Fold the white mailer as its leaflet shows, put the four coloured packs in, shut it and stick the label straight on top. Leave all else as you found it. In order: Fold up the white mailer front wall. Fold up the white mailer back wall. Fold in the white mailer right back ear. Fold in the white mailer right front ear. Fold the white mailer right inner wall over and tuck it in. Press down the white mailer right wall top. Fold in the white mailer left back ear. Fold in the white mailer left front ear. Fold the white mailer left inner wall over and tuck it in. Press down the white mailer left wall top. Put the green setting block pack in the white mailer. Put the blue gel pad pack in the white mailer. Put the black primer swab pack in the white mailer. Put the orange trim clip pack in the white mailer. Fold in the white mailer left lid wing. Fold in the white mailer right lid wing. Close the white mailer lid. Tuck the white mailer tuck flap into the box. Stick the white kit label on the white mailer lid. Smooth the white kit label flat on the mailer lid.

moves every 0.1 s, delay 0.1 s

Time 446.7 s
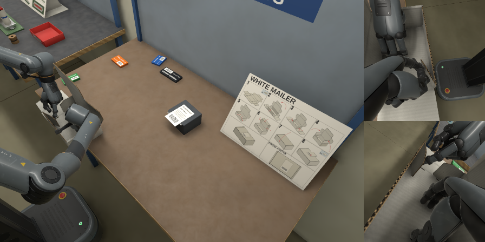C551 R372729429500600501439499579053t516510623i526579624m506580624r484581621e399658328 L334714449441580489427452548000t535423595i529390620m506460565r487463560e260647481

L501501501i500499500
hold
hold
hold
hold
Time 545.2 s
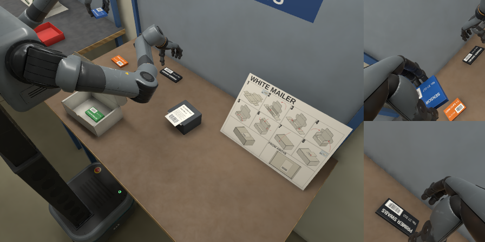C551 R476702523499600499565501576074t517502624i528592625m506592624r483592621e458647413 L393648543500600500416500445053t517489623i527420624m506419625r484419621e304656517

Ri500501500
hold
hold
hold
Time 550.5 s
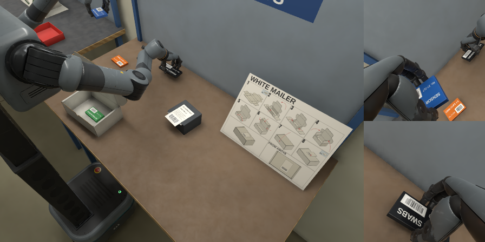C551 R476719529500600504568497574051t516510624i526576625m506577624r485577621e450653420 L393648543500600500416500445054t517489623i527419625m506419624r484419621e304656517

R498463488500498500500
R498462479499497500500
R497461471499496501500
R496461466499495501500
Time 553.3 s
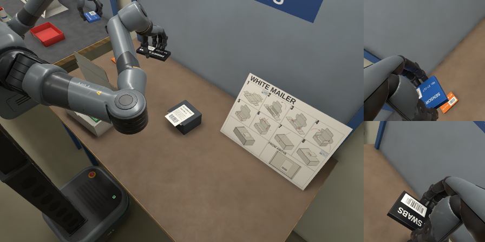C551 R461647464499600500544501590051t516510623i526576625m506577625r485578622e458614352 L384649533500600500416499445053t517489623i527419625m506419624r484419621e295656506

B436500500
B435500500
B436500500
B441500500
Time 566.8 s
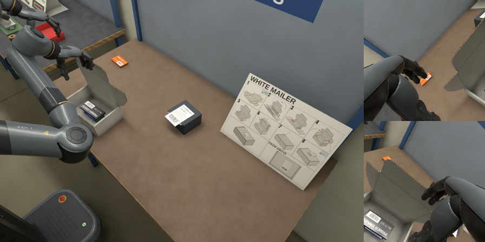C551 R393654442500600500558500582072t517502623i528590625m506591625r483591621e419643350 L348648491500600500416500445075t516500623i528408625m506408625r483408621e260657465

R544490474500494500500
R545491473500494500500e503487453
R546491473500495500500
R546491473500495500500
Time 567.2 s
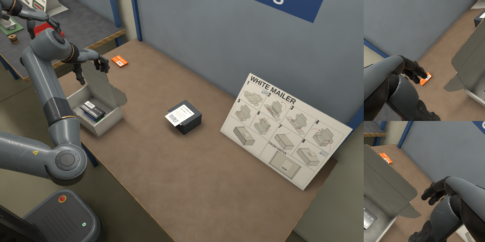C551 R412649431500600500550500587072t517502623i528590625m506591625r483591621e421638331 L348648491500600500416500445075t516500623i528408625m506408625r483408621e260657465

R542492475500495500500
R526495484500496500500
hold
hold
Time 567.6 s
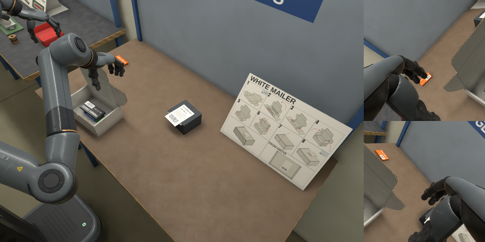C551 R426647422499600500544500590072t517502623i528590625m506591625r483591621e420634317 L348648491500600500416500445075t516500623i528408625m506408625r483408621e260657465

hold
hold
hold
R501500499 B504500498
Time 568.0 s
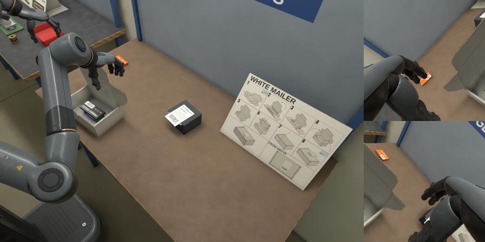C551 R426647423500600500545500590072t517502623i528590625m506591625r483591621e420634317 L348648491500600500416500445075t516500623i528408625m506408625r483408621e260657465

B515500491
B530500482
B543499474
B552499470
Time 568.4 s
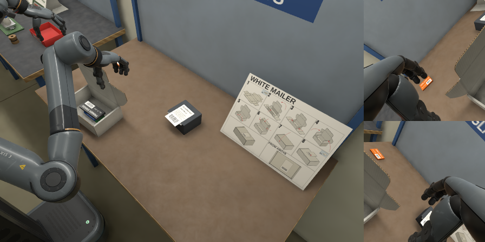C551 R430646423500600501547499588072t517502623i528590625m506591625r483591621e423634319 L354647493501600500415501447075t516500623i528408625m506408625r483408621e267657471

R506503503 B554498469
L503500500 B550499472
B539499477
B526499486
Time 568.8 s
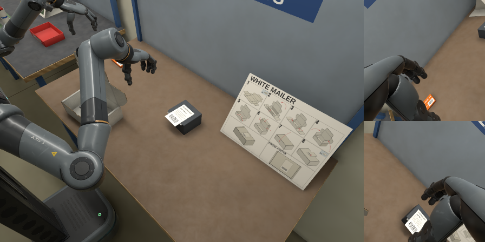C551 R455647429499600500555501583072t517502623i528590625m506591625r483591621e434634324 L386649507499600499410499456075t516500623i528408625m506408625r483408621e292657489

R494497497 L493497497
hold
hold
hold
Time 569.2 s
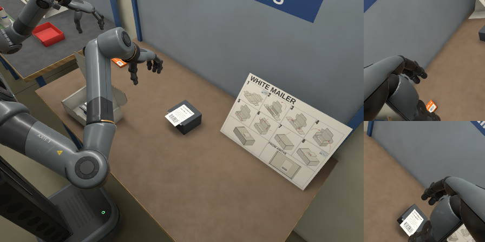C551 R458647429500600500557500582072t517502623i528590625m506591625r483591621e437634325 L390648508500600500409500457075t516500623i528408625m506408625r483408621e300657494

hold
hold
hold
hold
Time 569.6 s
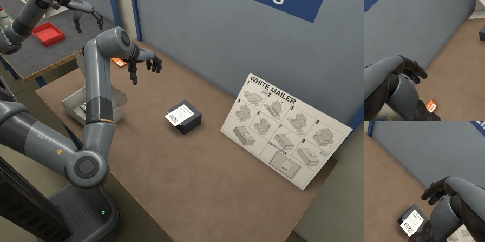C551 R458647429500600500556500583072t517502623i528590625m506591625r483591621e438634325 L390648508500600500410500457075t516500623i528408625m506408625r483408621e299657494

hold
hold
L503517514500498500500
L506535528500495500500i500499500r500499500
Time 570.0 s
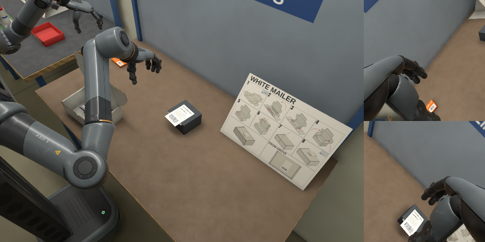C551 R458647429500600500556500583072t517502623i528590625m506591625r483591621e438634325 L390648508500600500410500457075t516500623i528408625m506408625r483408621e299657494

L507543534500494500500
L506542533500494500500
L506541533501495500500
L506541532501495500500m500499500
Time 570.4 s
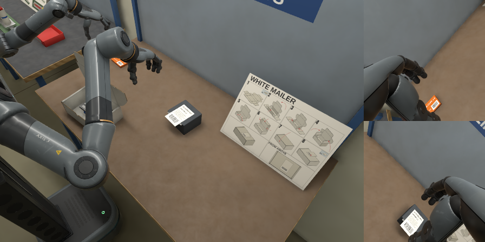C551 R458647429500600500557500582072t517502623i528590625m506591625r483591621e437634325 L393666522499600499414499450076t516500623i528407625m506408625r483407621e296660491

L506541532501494500500
L506542533501494499500
L506542533501494499500
L506542533501494500500t500501501i500499500r500499500
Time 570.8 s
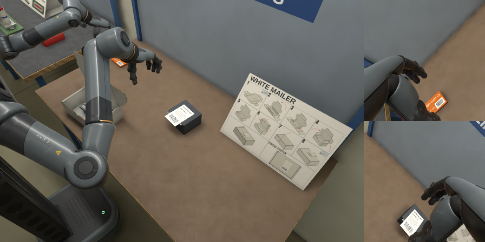C551 R458647429500600500557500582072t517502623i528590625m506591625r483591621e437634325 L396683536500600499418499443076t516500623i528407625m506407625r483407621e297661489

L507541533501494500500
L507540533501495499500
L506541533501495499500
L506538530501495500500
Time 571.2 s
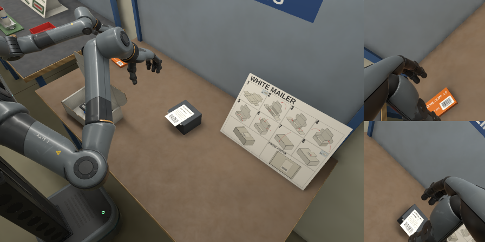C551 R458647429500600500557500582072t517502623i528590625m506591625r483591621e437634325 L399701550500600499423499436078t516501624i528406625m506407625r483406621e303662489

L503523519501496500500
L501508507
hold
hold
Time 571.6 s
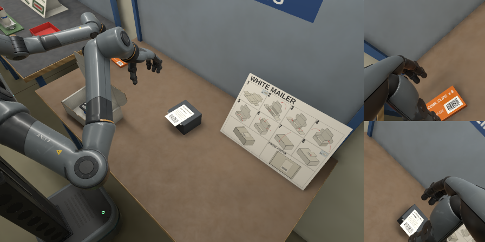C551 R458647429500600500557500582072t517502623i528590625m506591625r483591621e437634325 L400709557500600500426499433078t516501624i528406625m506407625r483406621e309662489

hold
hold
hold
L500501501
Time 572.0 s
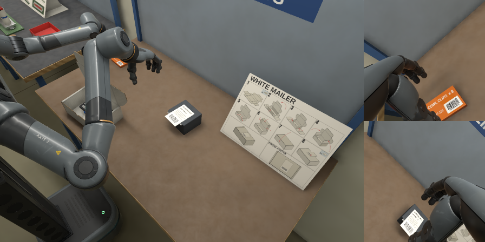C551 R458647429500600500557500582072t517502623i528590625m506591625r483591621e437634325 L400709557500600500426500433078t516501624i528406625m506407625r483406621e309662489

hold
hold
hold
L500516500500499498500
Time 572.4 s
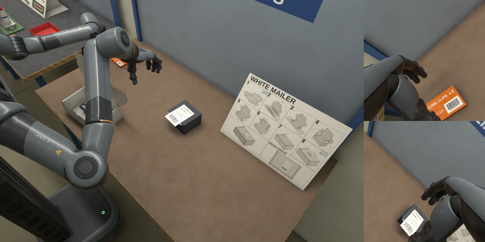C551 R458647429500600500557500582072t517502623i528590625m506591625r483591621e437634325 L400709557500600500426500433078t516501624i528406625m506407625r483406621e309662489

L500532500500498497500
L500537500500498498500
L500529500500499498500
L500523500
